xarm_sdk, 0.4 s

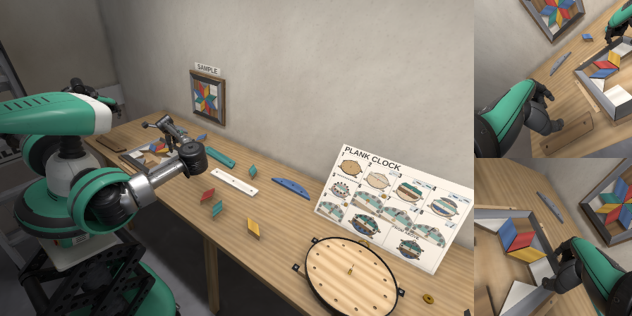R 544 124 63, 0 1 -100, 81 58 0, 30, tips 15 15 124, 15 78 126, 6 43 74, -10 40 66, -22 39 60. L 403 415 186, 1 0 -100, -100 0 -1, 28, tips 15 -17 124, 15 -77 126, 6 -43 74, -10 -40 66, -22 -39 59. Base. Camera -97 -832 764, 64 52 -57, 64 -77 2
right.set_servo_cartesian([544.2, 123.8, 62.9, 179.8, -0.3, 125.6])
right.set_gripper_position(269)
right.move_thumb(15.3, 15.4, 124.4)
right.move_index(15.1, 78.2, 125.6)
right.move_middle(6.4, 43.2, 74.1)
right.move_ring(-9.9, 39.7, 65.6)
right.move_little(-21.5, 38.9, 59.8)
left.set_servo_cartesian([403.1, 415.2, 185.7, -179.6, -0.1, -90.2])
left.set_gripper_position(251)
left.move_thumb(15.3, -16.7, 124.4)
left.move_index(14.9, -76.7, 125.7)
left.move_middle(6.4, -43.4, 74.3)
left.move_ring(-10.0, -40.5, 65.9)
left.move_little(-21.6, -38.9, 59.5)
base.move(0.0, 0.0, 0.0)

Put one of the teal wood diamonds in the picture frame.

right.set_servo_cartesian([589.5, 9.3, 74.3, 179.9, -0.2, 105.9])
right.set_gripper_position(279)
right.move_thumb(15.5, 15.0, 124.4)
right.move_index(15.1, 78.5, 125.6)
right.move_middle(6.5, 43.3, 74.5)
right.move_ring(-9.9, 39.7, 65.7)
right.move_little(-21.3, 38.6, 59.8)
left.set_servo_cartesian([403.2, 414.9, 186.0, -179.6, 0.0, -90.2])
left.set_gripper_position(253)
left.move_thumb(15.0, -17.4, 124.4)
left.move_middle(6.4, -43.2, 74.1)
left.move_ring(-10.0, -40.5, 66.0)
left.move_little(-21.4, -38.9, 59.5)
